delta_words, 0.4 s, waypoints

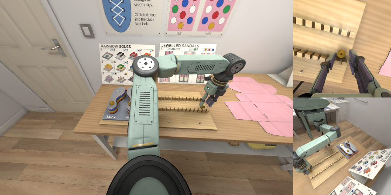R 352 435 389, 0 100 0, 98 0 17, 40. Base. Head 3 45. Camera 497, 0 71 71, 100 0 0

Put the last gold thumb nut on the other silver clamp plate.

R down 28 B500500500
